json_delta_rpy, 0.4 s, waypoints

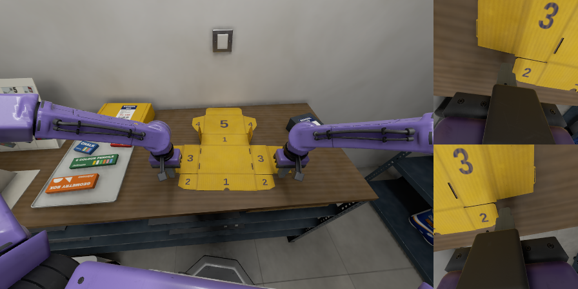R 472 -198 41, 1 1 -100, 12 -99 -1, 0. L 422 216 42, 2 0 -100, 12 -99 0, 0. Base. Head 7 49. Camera 125 9 578, 65 8 -76, 12 -99 0

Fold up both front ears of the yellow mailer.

{"right": {"position": {"x": -5.0, "y": -1.9, "z": -2.1}, "rotation": {"roll": -0.3, "pitch": 0.7, "yaw": 0.0}}, "left": {"position": {"x": -5.2, "y": 0.3, "z": -1.8}, "rotation": {"roll": 0.0, "pitch": 0.7, "yaw": 0.0}}}
